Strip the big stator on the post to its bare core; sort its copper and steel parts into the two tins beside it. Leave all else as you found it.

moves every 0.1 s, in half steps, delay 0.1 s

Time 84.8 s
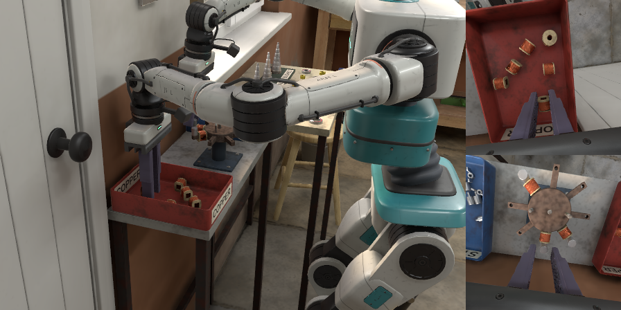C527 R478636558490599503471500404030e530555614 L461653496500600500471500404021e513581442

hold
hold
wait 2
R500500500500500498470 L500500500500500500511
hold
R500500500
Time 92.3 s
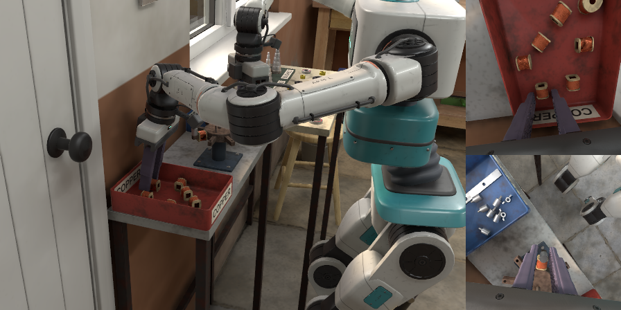C527 R513637561500600499547499412014e536552630 L456656512481598506471500404032e512584446

hold
L500496500
R498494502 L500472500
R498488502 L502440502e497470496
R498480502 L511412509500496498500e496454499
R498472502 L523396521501490496500
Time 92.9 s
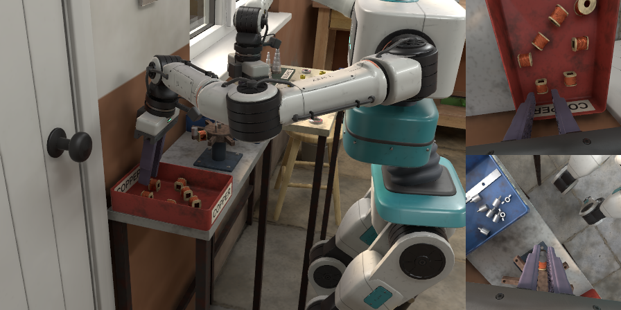C527 R512637561501600499547499412014e536552630 L456649512481598506471500404032e512581446

R498466502 L548408544503480494500
R498466502 L571432563503472492500
R491474525501512504500 L581448574501466490500
R479484555501528508500 L585456577502464488500
R469500585501544510500e538492555 L588468581502462488500e484480563
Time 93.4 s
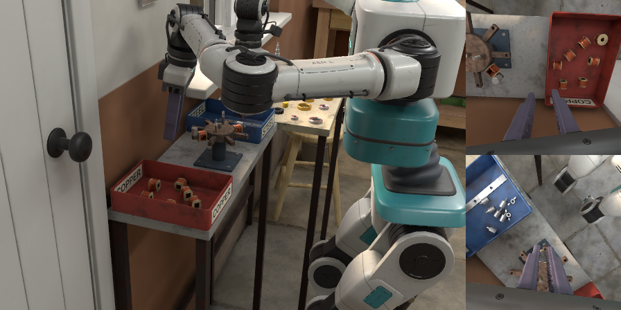C527 R511629563499600500544501410014e539549633 L471627525485599504492503400032e508571453

R464512604502554512500e547498562 L590482582500462488500e484482571
R461518612502556514500e551506566 L592492584500460488500
R459520615500558514500e553512563 L592500584501460490500
R461522610498556516500 L590504580501462490500
R464528602498552514500 L585510575499464490500
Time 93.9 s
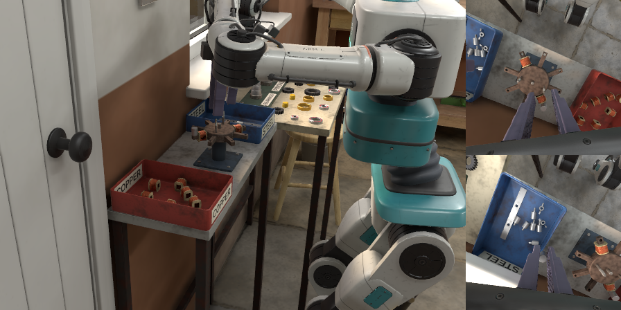C527 R502632591488599503495503400014e552549649 L496622548495600501529503404032e505568473

R476548572497536510500 L557530551499474492500
R487566538499518506500 L526552525501488496500
R494570513501506504500 L507560507
R498566502 L502558500
R500552498 L498550500500500500500
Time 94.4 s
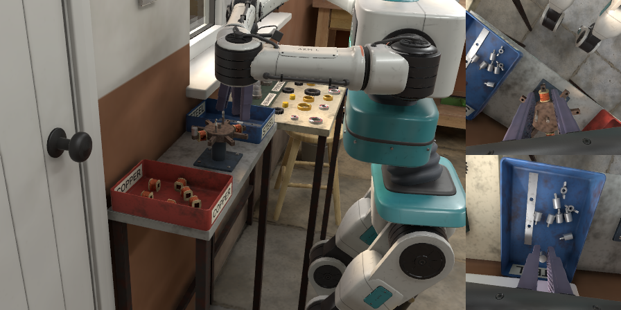C527 R496646608481598506467499406014e557558657 L509632559500600500547500412032e505573485

R500538498500500500500e489510493 L498538500
R500520500 L500522498
R500506500
L500500500
hold
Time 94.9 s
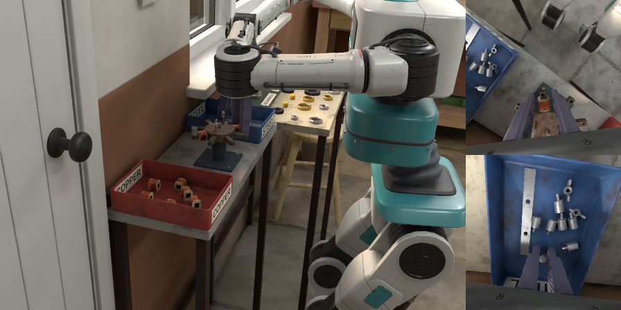C527 R496655608481598506467499406014e555561656 L509641559500600500547500412032e505578484

R500500500500500500516 L500500500500500500468
hold
hold
hold
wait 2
L500500502
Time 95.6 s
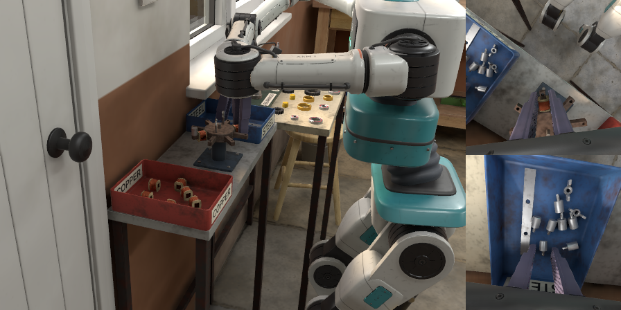C527 R496655608481598506467499406030e555561656 L509641559500600500547500412021e505578484

L505500505
L513500508
L526500515
L535500519
L537500521
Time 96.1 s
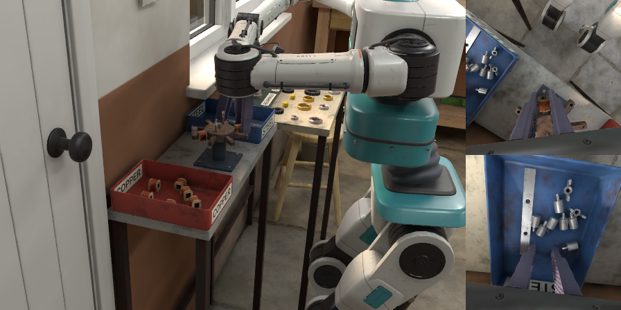C527 R496655608481598506467499406030e555561656 L512641560499600499547500412021e505578486

L533500520
L526500515
R500496500 L522496513e501496510
R500480500 L513474508e499478504
R500458500e511482505 L502444502e500468502
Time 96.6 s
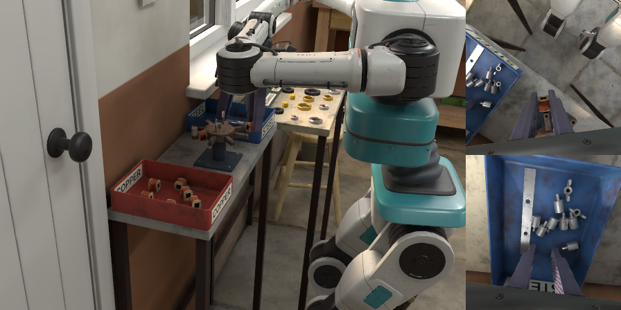C527 R496655608481598506467499406030e555561656 L519640565500600500547500412021e506578491

R499432496e510466503 L497420492e499462496
R498418488500496498500e506462497 L490416483e500456488
R493426467501488496500e487466480 L465444452
R484438440503478494500e464468461 L439476422
R479454420503472492500e450474446 L426494405
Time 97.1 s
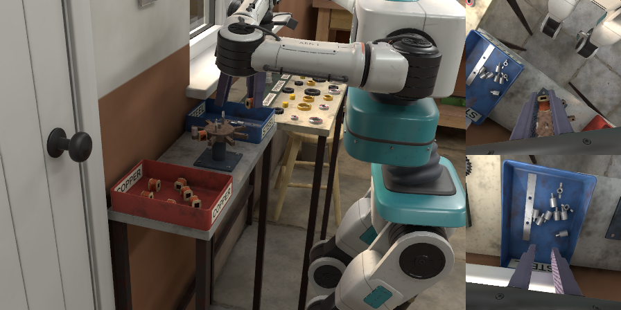C527 R495638605482598505471500404030e556553655 L516623560500600500547500412021e505568486

R478466414503470492500 L426500401
R478472412503468492500 L426502403
R478476410501466492500 L426504405
R475482409501466492500 L426512405
R476488411501466492500 L426522405
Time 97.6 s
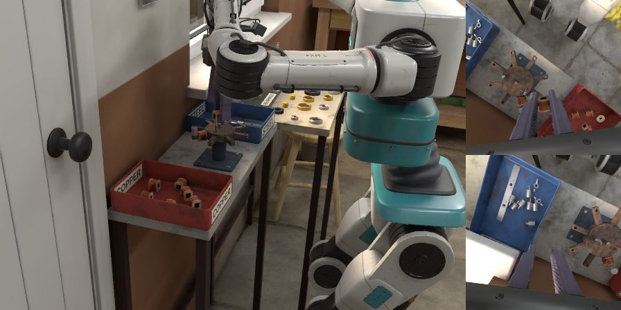C527 R489628581489599504501504400030e542549638 L496622533500600500547500412021e506570460

R477494408499466492500 L429532407
R477498406499466492500e464508414 L431542411
R475500409499466492500 L434548414e522516453
R476502411499468492500 L438552420e521512459
R482516426497474494500 L458562447
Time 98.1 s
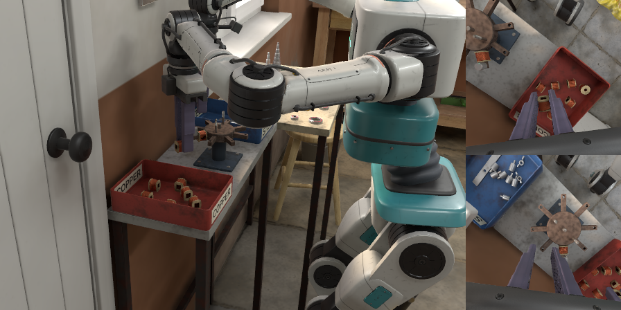C527 R482626555497600501533502406030e530551614 L476632508501600500547500412021e512575443

R487530449498480498500 L481570476
R491536475498490500500 L495570495
R497540492 L500568500
R500536500 L500556502
R500528502 L500540502
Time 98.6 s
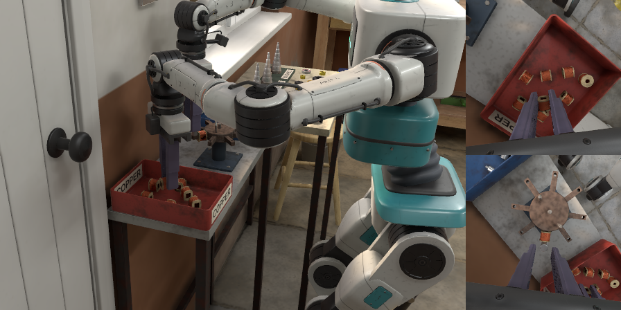C527 R479634543500600500547500412030e527558601 L470651500500600500547500412021e515582440

R498516502 L500520502
hold
hold
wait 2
R500500500500500500470 L500500500500500500511
hold
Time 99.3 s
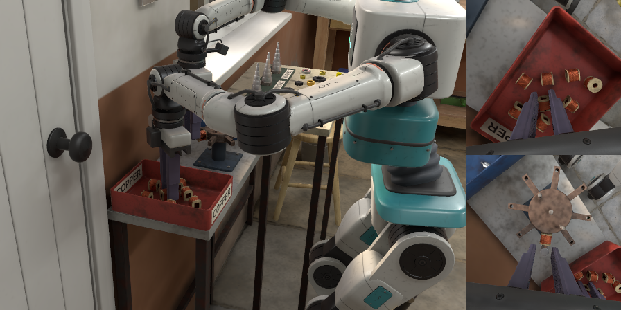C527 R479638543500600500547500412030e527560601 L470656501500600500547500412021e515585440

hold
hold
hold
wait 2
R500494500
R500488500
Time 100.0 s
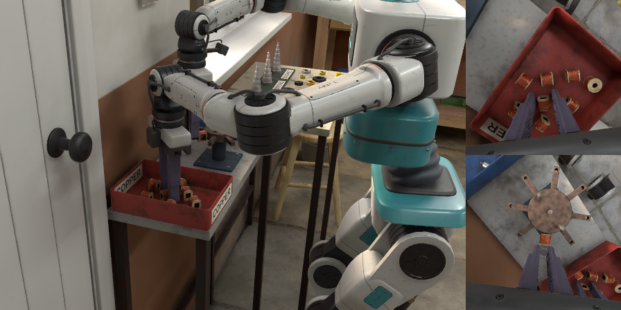C527 R479638543500600500547500412014e527560601 L470656501500600500547500412032e515585440

R500480500
R500472500 L500496500
R500466500 L500482500
R503468504 L500462500
R510472527500500502500 L500442500
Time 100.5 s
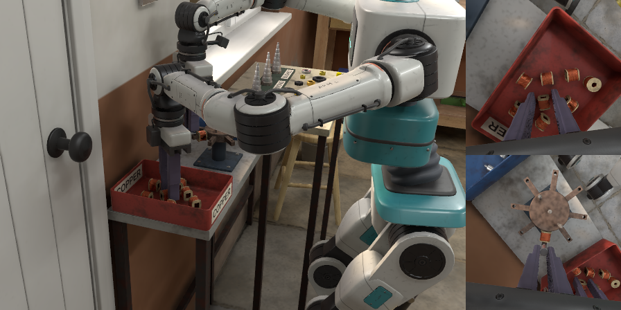C527 R479632543500600500547500412014e527558601 L470654501500600500547500412032e515584440

R518478556503500504500 L503428504e496468501
R528492585503500506500 L507426523498500502500e491464509
R535504606503500506500 L512436545e483468527
R536510616503500506500 L517456562497500505500
R536508616503500508500 L518470574497500506500
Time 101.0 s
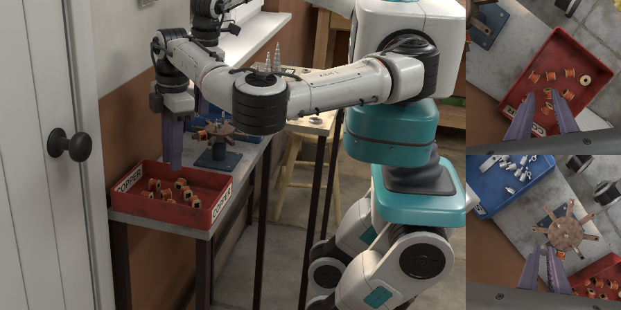C527 R485628561495600502547504412014e532552620 L472637505499600499547500412032e513576443

R538512614503500508500e560494601 L521480580497500506500
R538512614503500506500e567496594 L521480582497500506500
R538512614503500506500e573506587 L521484580495500507500
R538514614503500508500e580512582 L521488580495500507500
R536518614505500507500 L521492582497500506500
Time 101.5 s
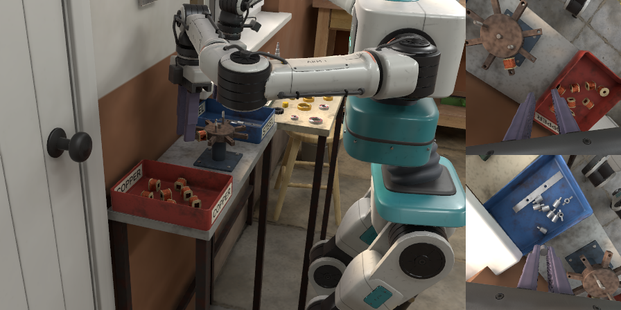C527 R495631593487599503546509412014e550552649 L477630527492600495547500412032e507573460

R533522607505500507500 L521500576499500506500
R525542577 L516518554499500506500
R516564544502500502500 L508534531
R504570518 L502540514
R501568506 L501538504
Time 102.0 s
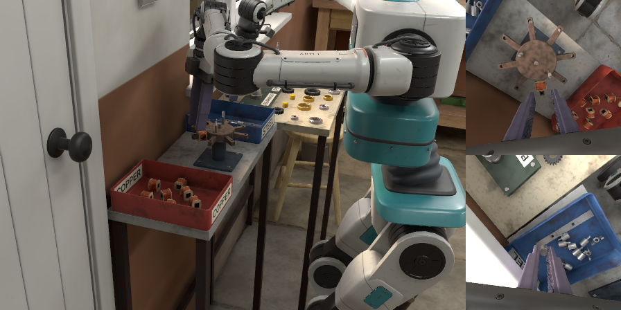C527 R503641617481598506546514412014e568559664 L482633544487599493547500412032e505574475

R500554500e490514497 L500532500e500508498
R500538500 L500526500
R500520500 L500512500
hold
L500500500
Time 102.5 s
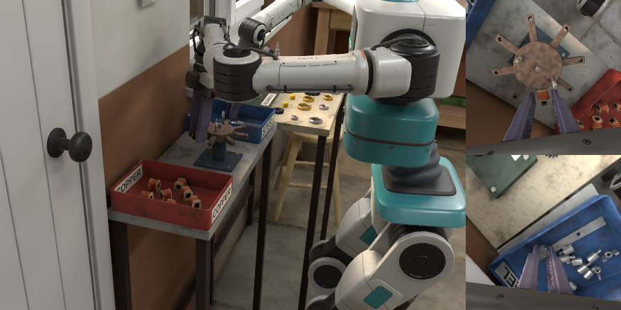C527 R503655617481598506546514412014e566563663 L482641545487599493547500412032e505577476

hold
R498498500500500500510 L500500500500500500468
R498498500500500500508
R500500500
hold
hold
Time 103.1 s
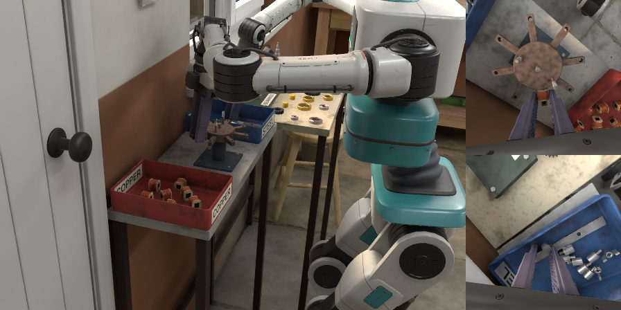C527 R503654617481598506546514412024e566563663 L482641545487599493547500412021e505577475

hold
R500496500 L498500500
R500474500 L494500497
R500448500 L485500492
R504424499 L474500485
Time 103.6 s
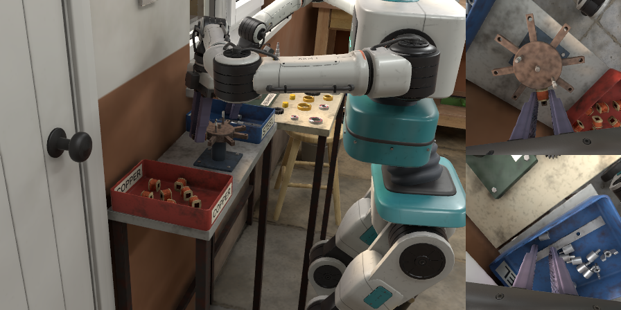C527 R503652617481598506546514412022e567563664 L482641545487599493547500412021e505577475

R512410500500500498500 L463500481
R535414501497500492500 L463500481
R555426505496500486500e538474511 L465500483
R555442505496500486500e534480509 L472500486
R545460502497500490500e525490507 L478500485
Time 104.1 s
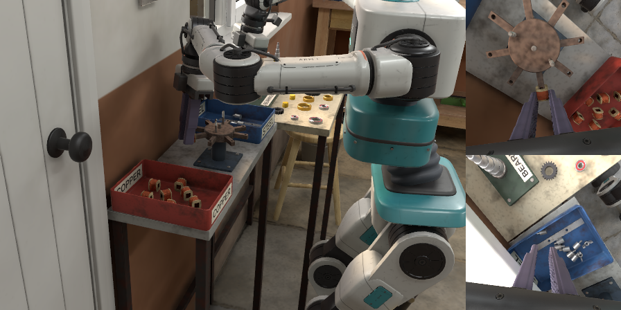C527 R510630618485599504546511412022e575556666 L475641541488599493547500412021e505577473

R527480502499500494500 L498498472500500500500
L520494453501500496500
L535490429505500491500
L544486409505500489500
L549486400505500489500
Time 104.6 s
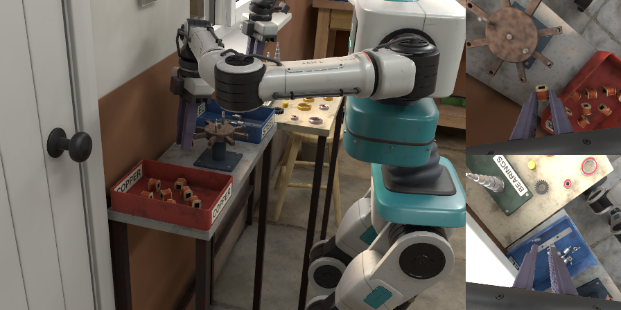C527 R517624618490599503547507412022e579554667 L476639530489599495547501412021e506577462

L549488400505500489500e540496396
L547498403504500487500e545496405
L543508413503500490500
L529534446501500492500
L511558478
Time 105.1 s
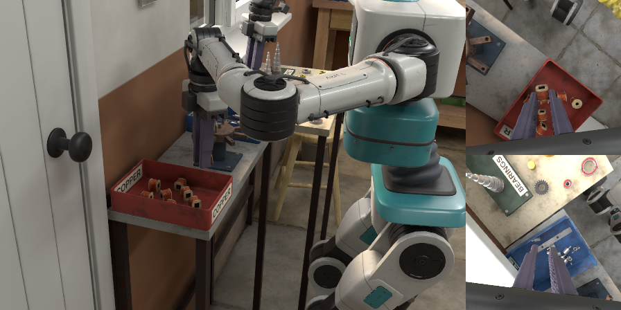C527 R517624618490599503547507412022e578555667 L489638503498600500547501412021e518577434

L501566496
L500562500
L500550500
L500534500
L500518500
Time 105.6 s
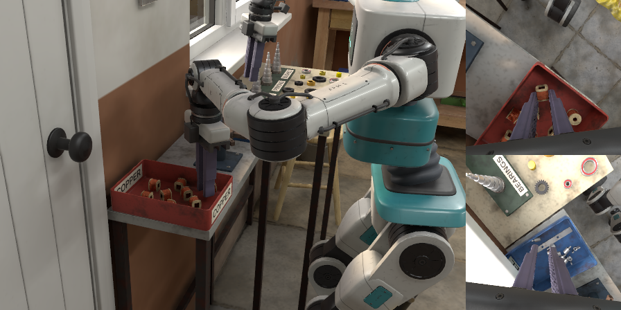C527 R517624618490599503547507412022e578554667 L490654501500600500547500412021e520584432

hold
hold
L500500500
L500500500500500500510
L500500500500500500509
hold
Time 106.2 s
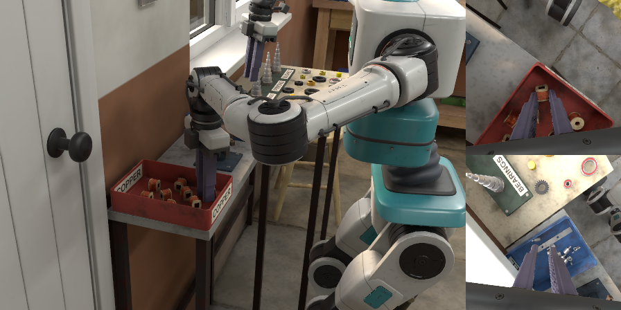C527 R517624618490599503547507412022e578554667 L490656501500600500547500412021e520585432

hold
L500496500
L500474500
L500444500
L504420497e499462492
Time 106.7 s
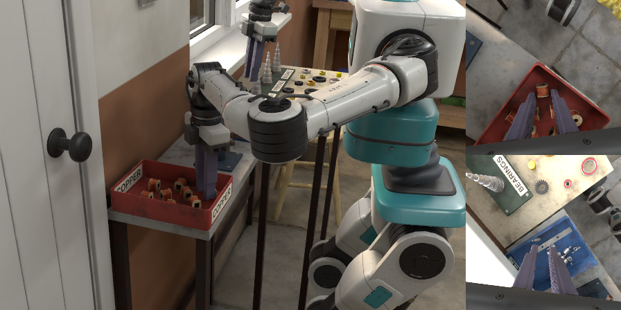C527 R517624618490599503547507412022e578554667 L490652501500600500547500412030e520584432

L507406495
L524410481
L540420466
L543438464
L536458471
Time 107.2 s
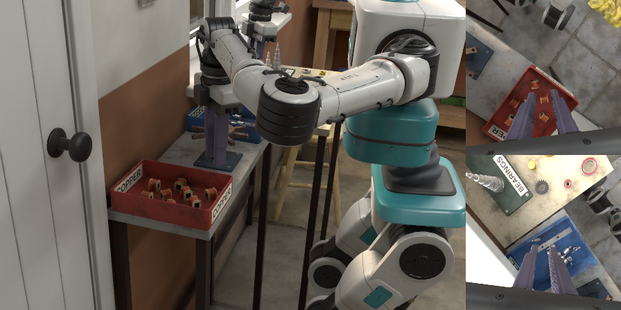C527 R517624618490599503547507412022e578555667 L496629495499600500547500412030e523574427

L520480483
L505494495
L500500500
hold
hold
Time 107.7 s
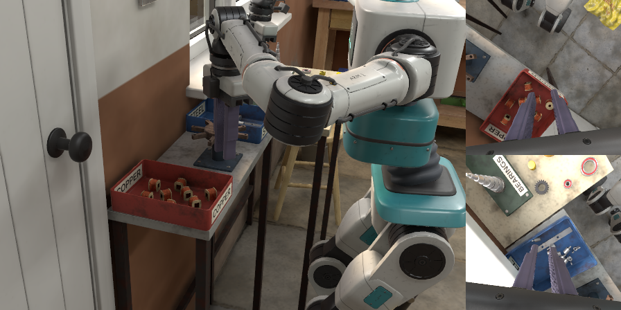C527 R517624618490599503547507412022e578555667 L500625492500600500547500412030e526572423

hold
hold
hold
hold
hold
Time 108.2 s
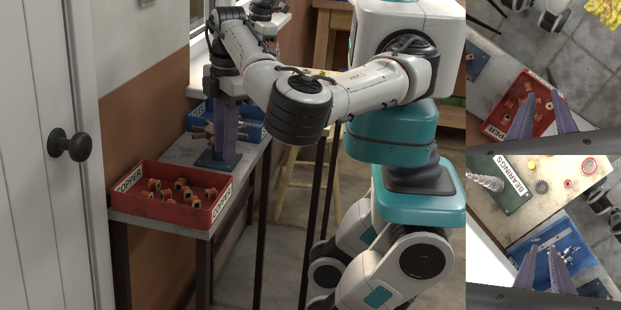C527 R517624618490599503547507412022e578555667 L500625492500600500547500412030e526572424

hold
hold
hold
hold
hold
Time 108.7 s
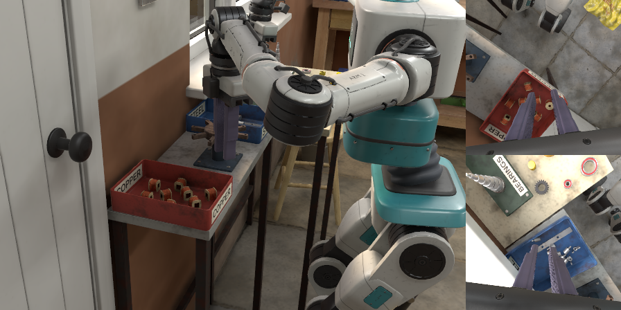C527 R517624618490599503547507412022e578555667 L500625492500600500547500412030e526572424

done
